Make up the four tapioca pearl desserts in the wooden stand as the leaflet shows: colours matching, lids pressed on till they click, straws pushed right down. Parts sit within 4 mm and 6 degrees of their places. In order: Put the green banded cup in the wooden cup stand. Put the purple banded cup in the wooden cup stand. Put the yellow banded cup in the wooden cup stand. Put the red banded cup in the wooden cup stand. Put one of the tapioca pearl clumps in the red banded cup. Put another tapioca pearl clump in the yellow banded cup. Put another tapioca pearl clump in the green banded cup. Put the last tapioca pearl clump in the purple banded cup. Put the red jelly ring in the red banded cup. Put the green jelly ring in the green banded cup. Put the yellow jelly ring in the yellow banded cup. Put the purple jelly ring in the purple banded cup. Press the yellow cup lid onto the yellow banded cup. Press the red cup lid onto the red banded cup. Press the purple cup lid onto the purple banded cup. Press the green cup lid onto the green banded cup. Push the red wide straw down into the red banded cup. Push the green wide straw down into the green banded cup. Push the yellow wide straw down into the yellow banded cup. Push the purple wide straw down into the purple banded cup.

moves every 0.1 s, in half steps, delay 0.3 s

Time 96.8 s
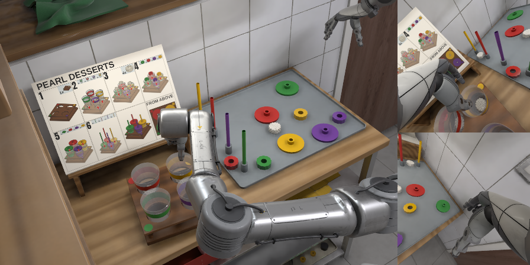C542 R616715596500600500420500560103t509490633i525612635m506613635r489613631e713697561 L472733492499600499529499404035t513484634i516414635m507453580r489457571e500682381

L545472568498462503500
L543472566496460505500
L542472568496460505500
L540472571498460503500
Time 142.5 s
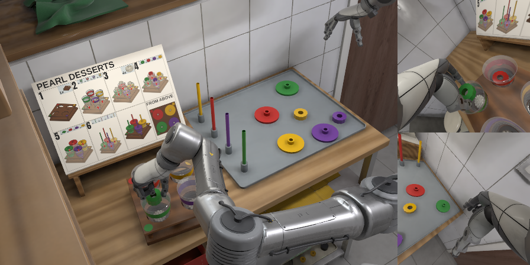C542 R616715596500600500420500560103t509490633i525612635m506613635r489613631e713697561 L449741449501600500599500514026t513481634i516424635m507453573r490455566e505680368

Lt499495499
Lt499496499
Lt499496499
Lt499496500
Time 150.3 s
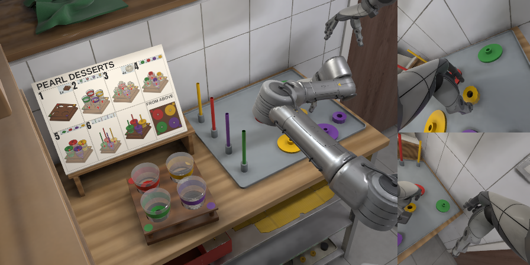C542 R616715596500600500420500560103t509490633i525612635m506613635r489613631e713697561 L577763564500600500585500448039t512487634i516411635m507453580r490456571e539693486

L500526497
L501518496
L501508496
L500502497
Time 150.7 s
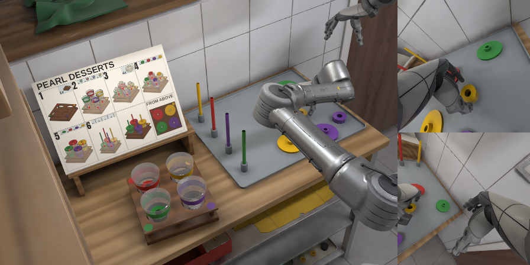C542 R616715596500600500420500560103t509490633i525612635m506613635r489613631e713697561 L576768564500600500586500448039t512487634i516411635m507453580r490456571e539697486

hold
hold
hold
Lt500498500i500504500
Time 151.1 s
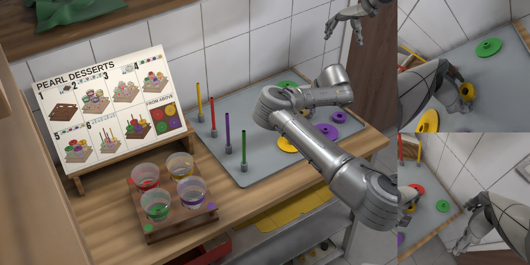C542 R616715596500600500420500560103t509490633i525612635m506613635r489613631e713697561 L576770564500600500585500448039t512487634i516411635m507453580r490456571e539698486

Lt501497500i500505500
Li500505500
Li500505500
Lt500498500i500504500
Li500504500
Lt501497500i500504500
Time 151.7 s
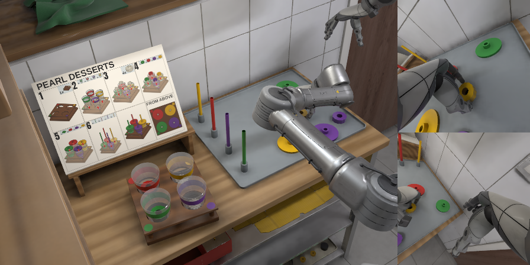C542 R616715596500600500420500560103t509490633i525612635m506613635r489613631e713697561 L576770564500600500585500448034t513485634i516417635m507453580r490456571e539698486

Lt501497500i500504500
Lt501496500i500499500
Lt500497500i500503500m500500499r500500499
L500492497t500497500i500504500m500500497r500500497
L500482497t500497500i500506499m500500496
L498454496t500495500i500506499m500500496r500500497e501474498
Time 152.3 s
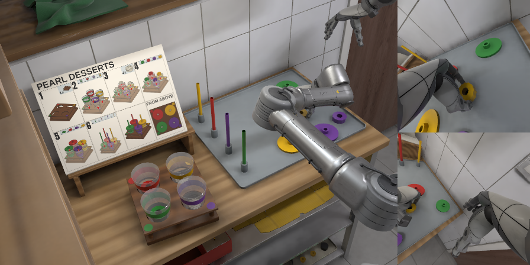C542 R616715596500600500420500560103t509490633i525612635m506613635r489613631e713697561 L576770564500600500585500448029t513482634i517420635m507453580r490456571e539698486

L494420491m500500497r500499497e495448489
L486400485t500494499m500500498e487438481
L477400473t500495499e479444475
L466410465e469448465
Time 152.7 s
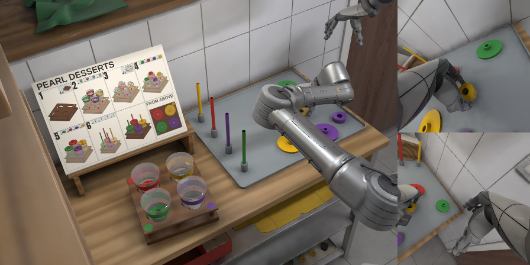C542 R616715596500600500420500560103t509490633i525612635m506613635r489613631e713697561 L576764564500600500585500448028t513482634i516423635m507453576r490456567e538692485

L458424456
L446438445
L437450434
L427458427
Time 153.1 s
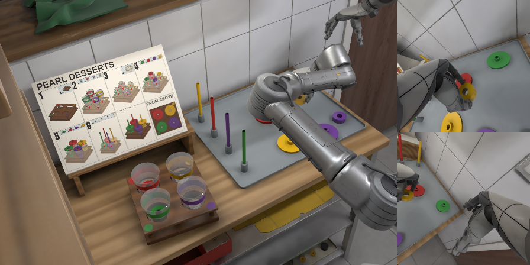C542 R616715596500600500420500560103t509490633i525612635m506613635r489613631e713697561 L571744559500600501585501448027t513481634i516423635m507453574r490455566e531680477

L424464422e439480418
L419470421497500500500t500496500m500500499e442480410
L418474420t499496500e446486408
L416474421t499496500e451490404
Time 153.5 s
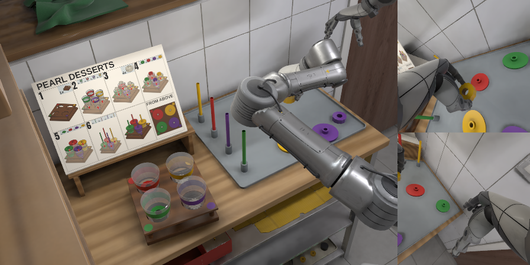C542 R616715596500600500420500560103t509490633i525612635m506613635r489613631e713697561 L557734546500600501585501448027t513481634i516423635m507453574r490455566e518675461

L415474423t499496499e456490401
L414476424t499496499
L413478426t499496499
L410480429t499496499
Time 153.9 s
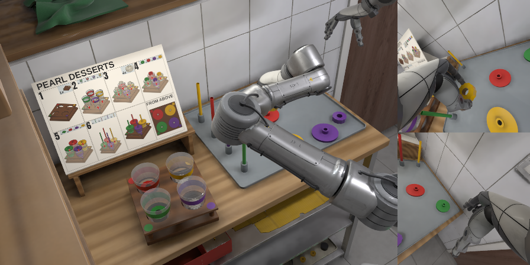C542 R616715596500600500420500560103t509490633i525612635m506613635r489613631e713697561 L540729530500600501585501448026t513480634i516423635m507453573r490455566e507672440

L411480432t499496500
L410482434t499496500
L407484434t499496500e493502408
L406486439t499496499e498502414
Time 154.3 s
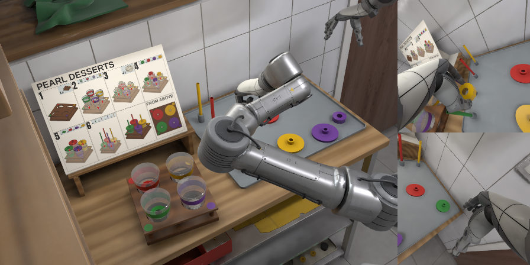C542 R616715596500600500420500560103t509490633i525612635m506613635r489613631e713697561 L518724513500600501585500448026t514480634i516423635m507453573r490455566e501672418

L405488440t499496499e501506421
L403490443t498496499
L402494448t498496500
L402502451t498496500
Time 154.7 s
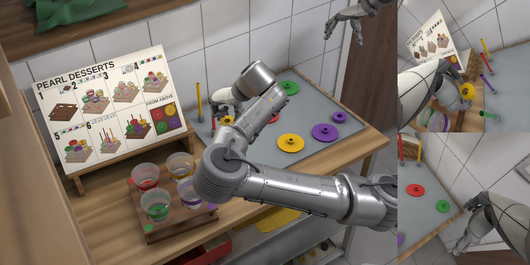C542 R616715596500600500420500560103t509490633i525612635m506613635r489613631e713697561 L498721501500600500585500448026t514480634i516423635m507453573r490455566e500673399

L404514452t498496499
L418526457t498496499
L439536468t498496499
L461550479t498497499
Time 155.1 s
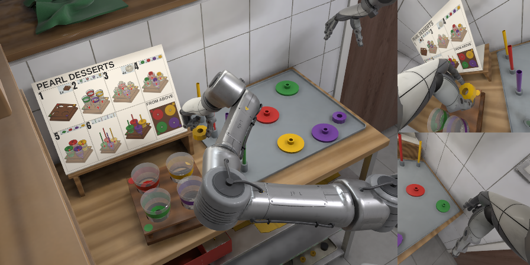C542 R616715596500600500420500560103t509490633i525612635m506613635r489613631e713697561 L479722492500600500585500448026t514480634i516423635m507453573r490455566e500676386

L477568488t498497499i501504499e497514498
L489566492t498496500
L498546496t498495500
L501526498t498495500
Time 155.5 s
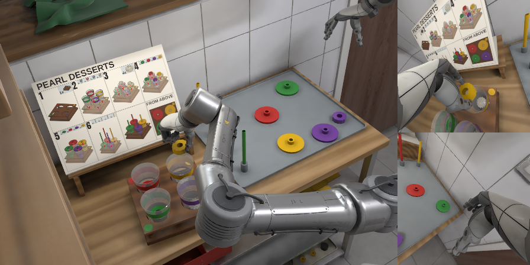C542 R616715596500600500420500560103t509490633i525612635m506613635r489613631e713697561 L467731486500600500585500448026t514480634i516423635m507453573r490455566e500679382

L503512500t498495499
Lt498495499
L501500498t498495499
Lt498496500i500504500
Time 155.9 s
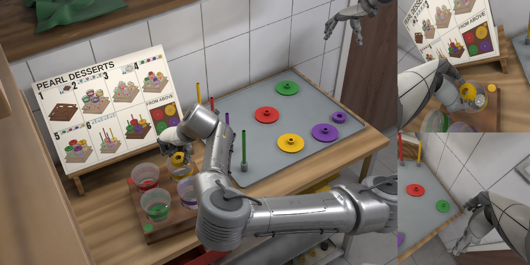C542 R616715596500600500420500560103t509490633i525612635m506613635r489613631e713697561 L466740485500600500585500448026t514480634i517424635m507453573r490455566e500681382

Lt498496500
Lt498496499
Lt498496499
Lt498496499
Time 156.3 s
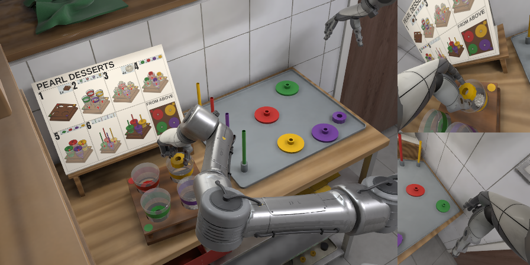C542 R616715596500600500420500560103t509490633i525612635m506613635r489613631e713697561 L466741485500600500585500448026t514480634i516424635m507453573r490455566e500681382

Lt498496499
Lt498496499
L506498499t498496499
Lt498496499
Lt498496500
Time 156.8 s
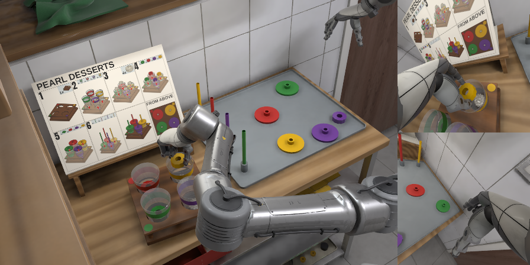C542 R616715596500600500420500560103t509490633i525612635m506613635r489613631e713697561 L466741485500600500585500448026t514480634i516424635m507453573r490455566e500681382

L503496500t498496500
Lt498495500
Lt499505500i499498500
Lt499506500i499497500
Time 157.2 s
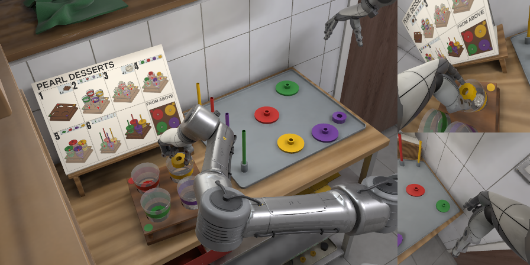C542 R616715596500600500420500560103t509490633i525612635m506613635r489613631e713697561 L466741485500600500585500448026t514480634i516424635m507453573r490455566e500681382

L501498498t499506500i499497500
Lt499506500i501497500
Lt499506500i501497500
Lt499506500i501497500
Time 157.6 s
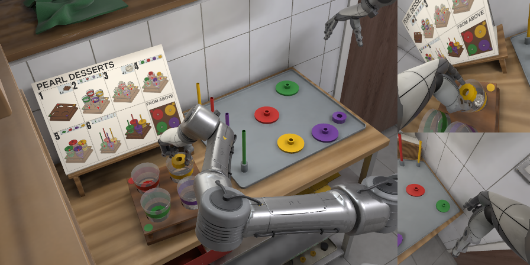C542 R616715596500600500420500560103t509490633i525612635m506613635r489613631e713697561 L466741486500600500585500448031t513485634i516422636m507453573r490455566e500681382

Lt499505500i501497500
Li501497500
Lt500503500i501497500
Lt500504500i501497500
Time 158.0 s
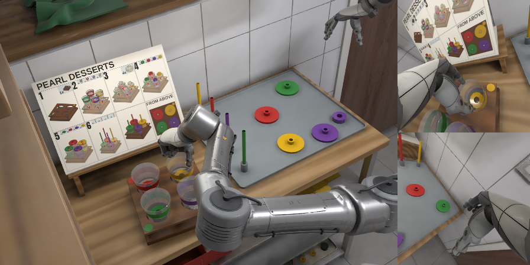C542 R616715596500600500420500560103t509490633i525612635m506613635r489613631e713697561 L466741486500600500585500448041t512492634i517418636m507453573r490455566e500681382

Li501497500
Lt499504500i501497500
Lt499504500i501497500
L503496500t500499500i498499500m500500507r500501506
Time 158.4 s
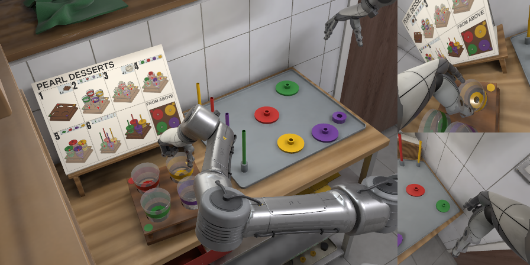C542 R616715596500600500420500560103t509490633i525612635m506613635r489613631e713697561 L466741486500600500585500448048t511497634i518413636m507453573r490455566e500681382

L503482500t501495500
L506466502500502500500t502491500
L517448507t501491500
L533436516500504500500t499500500i500503500
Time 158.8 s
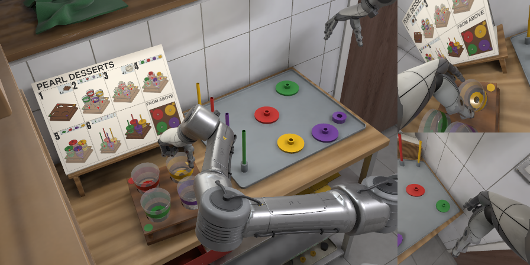C542 R616715596500600500420500560103t509490633i525612635m506613635r489613631e713697561 L466740486500600500585500448049t511497634i517411636m507453579r490456571e500681382

L555434530t499500500i500505500m500500497r500500497
L573440539498506499500t500499500i500499500m499500500r499500500
L583454546498506499500t500498500m500500501
L587468547500506500500r500500501e497482552
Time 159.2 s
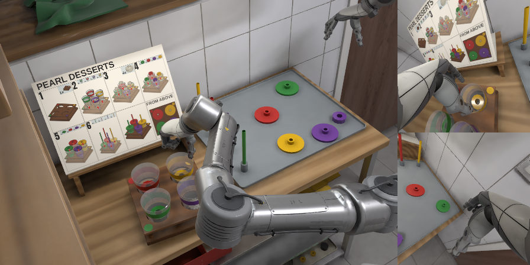C542 R616715596500600500420500560103t509490633i525612635m506613635r489613631e713697561 L471730488500600500584500446043t512492634i517413636m507453580r490456572e500678384

L590482546500506500500t500498500e497482555
L594490547500506500500
L599496548500506500500
L600500549500506500500t500499500
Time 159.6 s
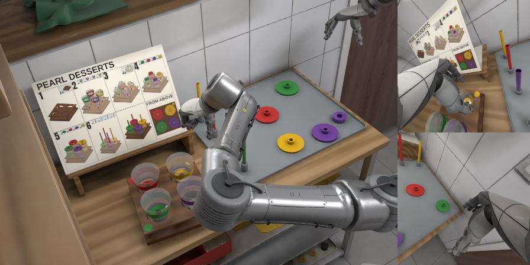C542 R616715596500600500420500560103t509490633i525612635m506613635r489613631e713697561 L488721498500600500582500443042t512491634i517411636m507453580r489456571e500674394

L599504548498506499500t500499500
L599506548498506499500t500499500e507488585
L599506548501506498500t500499500e512488585
L599506548501506498500t500499500e515492588
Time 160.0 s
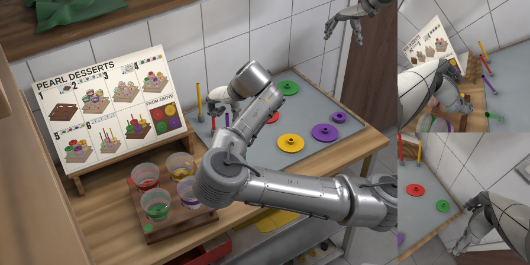C542 R616715596500600500420500560103t509490633i525612635m506613635r489613631e713697561 L509721508499600500580501439041t512489634i517411636m507453580r489456571e500673409

L597508547t500502500i500501500e520494591
L597510547500504500500t500499500i500505500m500500498r500500498e526494593
L598512545500506500500t500502500i499500500m499500500r500501500
L598512545t500499500m500500501r500500501
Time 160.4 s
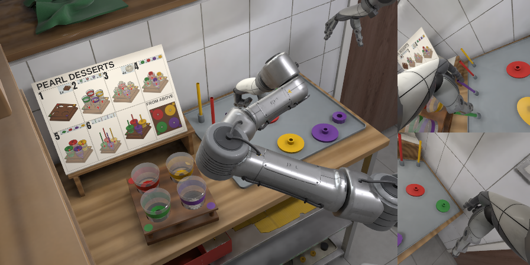C542 R616715596500600500420500560103t509490633i525612635m506613635r489613631e713697561 L533723519500600500577500436040t512488634i517411636m507453580r489456571e503670427

L597512544500504500500t500501500i500499500m500500501r500500501
L598512545501506498500t500498500i501504500m500500498r500499498e547502592
L598512545m500500496r500500497e553496586
L596512545501504498500t500502500i500498500m500500501r500500501
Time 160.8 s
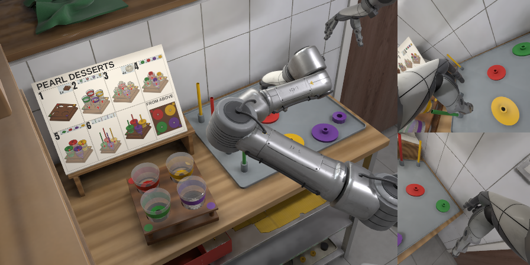C542 R616715596500600500420500560103t509490633i525612635m506613635r489613631e713697561 L551725528500600500575500434040t512489634i516412636m507453580r489457571e511669447

L596514545500504500500t500499500m500500502
L597514544500506500500
L597516544
L595516543503504500500
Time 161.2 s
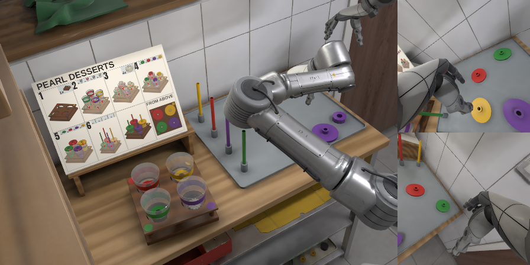C542 R616715596500600500420500560103t509490633i525612635m506613635r489613631e713697561 L574729539500600499573500432040t512489634i516413636m507453580r489456571e524669465

L591518542503504500500e571514562
L584522537503504500500e570514554
L574534532501504498500e562524548
L560550527e551536542
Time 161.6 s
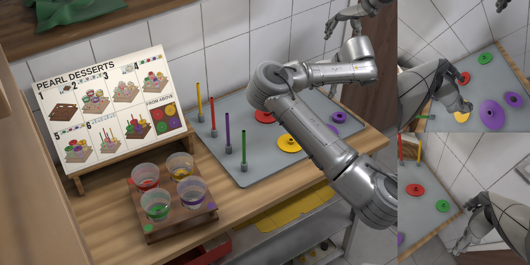C542 R616715596500600500420500560103t509490633i525612635m506613635r489613631e713697561 L595733549500600499571500429039t512487634i516412636m507453580r489456572e540671480

L545566520503502500500e538546536
L534580515503502500500e528556530
L521590508e519558524
L510594503501502498500
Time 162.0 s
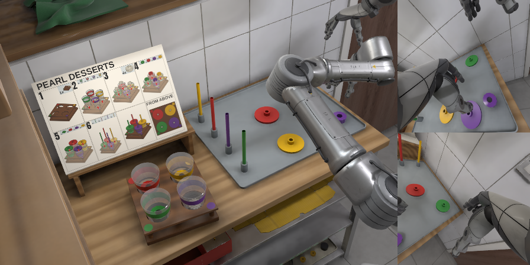C542 R616715596500600500420500560103t509490633i525612635m506613635r489613631e713697561 L607741555500600499570499428039t512487634i516412636m507453580r489456572e552677489

L503568500
L500536497
L500512497
hold
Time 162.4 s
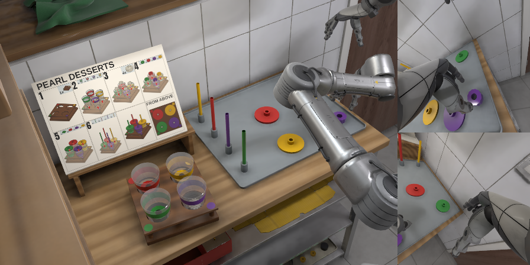C542 R616715596500600500420500560103t509490633i525612635m506613635r489613631e713697561 L612761557500600499569499427039t512487634i516412636m507453580r489456572e555688493

hold
hold
L498498496
L498500496
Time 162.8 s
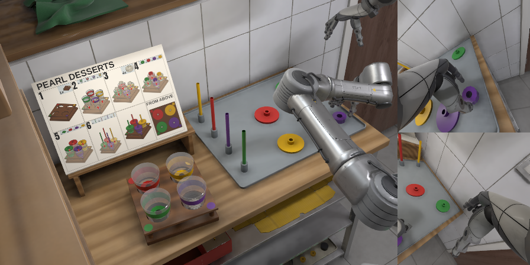C542 R616715596500600500420500560103t509490633i525612635m506613635r489613631e713697561 L612763557500600500569500427039t512487634i516412636m507453580r489456572e555690493

L498512496
L498526499
L498530499
L498526499
L500518497
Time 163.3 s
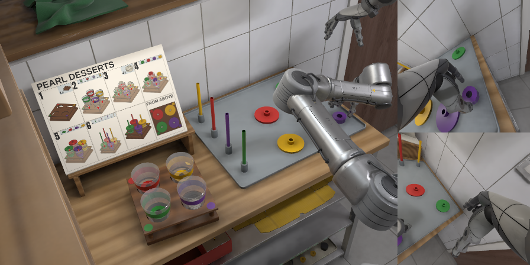C542 R616715596500600500420500560103t509490633i525612635m506613635r489613631e713697561 L611765557500600500569500427039t512487634i516412636m507453580r489456572e555692493

L501510496
hold
hold
hold
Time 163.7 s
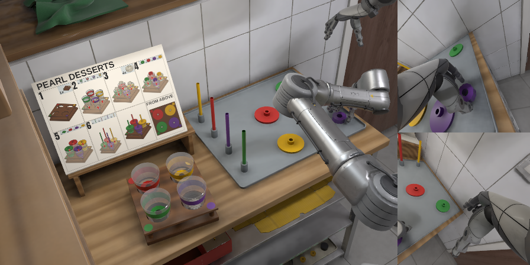C542 R616715596500600500420500560103t509490633i525612635m506613635r489613631e713697561 L611770557500600500569500427039t512487634i516412636m507453580r489456572e555695494

hold
hold
L497498498
hold
L498498496
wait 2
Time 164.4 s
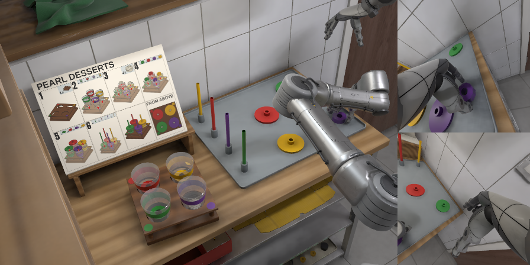C542 R616715596500600500420500560103t509490633i525612635m506613635r489613631e713697561 L611770557500600500569500427039t512487634i516412636m507453580r489456572e554695494

Li500502500
Lt501497500i500505500
hold
Li500505500
Lt500498500i500505500
Li500506500
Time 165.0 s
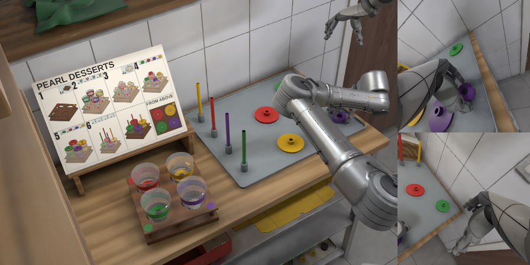C542 R616715596500600500420500560103t509490633i525612635m506613635r489613631e713697561 L611770557500600500569500427035t513486634i516415636m507453580r489456572e554695494

Lt501497500i500506500
Lt500499499i500503499
Lt500496499i500504499m500500498r500500498
L500488497t500496499m500500497r500500497
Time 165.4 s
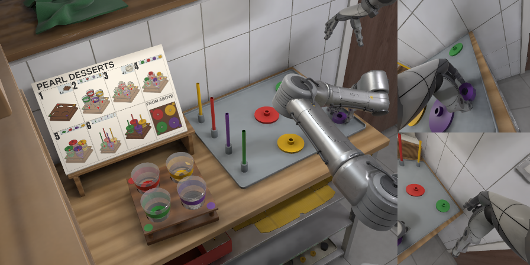C542 R616715596500600500420500560103t509490633i525612635m506613635r489613631e713697561 L611770557500600500569500427032t513484634i516420636m507453580r489456572e554695494

L500470497t500494500i500504500m500500496r500500497e501480498
L496436495t500495500i500505500m500500497r500500497e498458493
L493404492500498500500t500495500m500500497r500499497e494444488
L485392489500496500500t500496500e489438482
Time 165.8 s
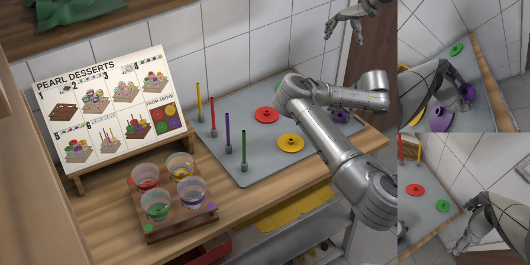C542 R616715596500600500420500560103t509490633i525612635m506613635r489613631e713697561 L611768557500600500569500427030t513483634i516421635m507453577r489456569e554693493

L479394485500494500500e487436478
L468402479500494500500
L460408473499494502500
L447420464499492502500t500495499
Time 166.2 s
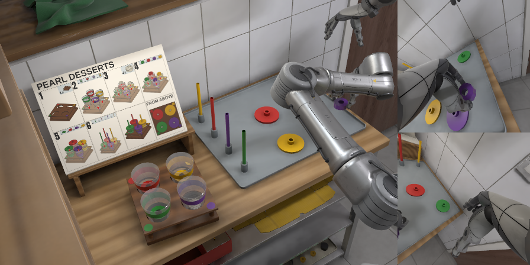C542 R616715596500600500420500560103t509490633i525612635m506613635r489613631e713697561 L608748555500600500571500429030t513483634i516422636m507453574r489455566e551680489

L436430458498490499500
L426444453498490499500
L419456448499488502500e441474445
L412470440499488502500e439478438
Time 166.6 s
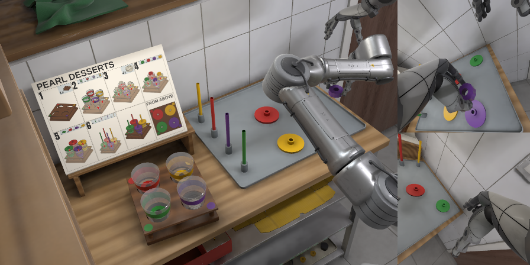C542 R616715596500600500420500560103t509490633i525612635m506613635r489613631e713697561 L596729548501600501575500434029t513482634i516422636m507453574r489455566e542670481

L409476438499486502500t500496500i501504499
L405482437497486500500t500496500
L405484437497486500500t499496500
L404488435497486500500t499496499
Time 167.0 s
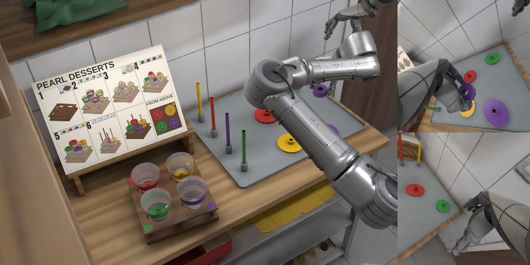C542 R616715596500600500420500560103t509490633i525612635m506613635r489613631e713697561 L580724538500600501580500440029t513482634i516422636m507453574r489455566e529665467

L405488433499486502500t499496499e444500417
L407490434500484500500t499496499e451498414
L407490434500484500500t499496500
L407492434497484500500t499496500
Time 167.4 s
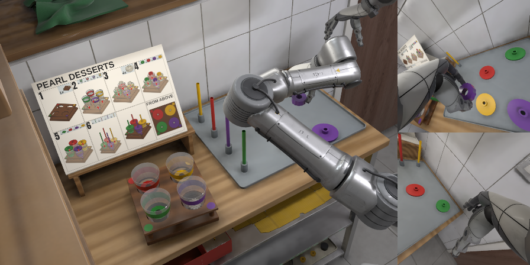C542 R616715596500600500420500560103t509490633i525612635m506613635r489613631e713697561 L560721525500600500585500447029t513482634i517423635m507453574r489455566e516665450

L408494433497484500500t499495500i500504500
L409496431499484502500t500495500
L409496431499484502500t499495499i500505499
L409498431499482502500t499495500e480510409
